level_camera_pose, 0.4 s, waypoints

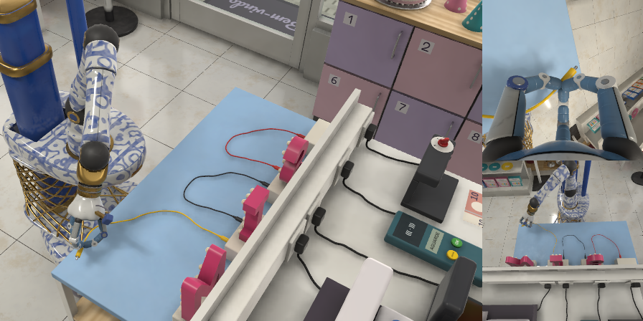R -327 1174 771, -14 84 -53, -94 -27 -18, 2, tips 0 -10 132, 7 3 129, -6 6 134. Base. Camera 1225, 6 72 69, 100 -8 0
R418793443486584447406473482002t500500500i500500500m500500500 B500500500

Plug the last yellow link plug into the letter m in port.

R440789438511583445423472442000t500509495i493496496m512490490
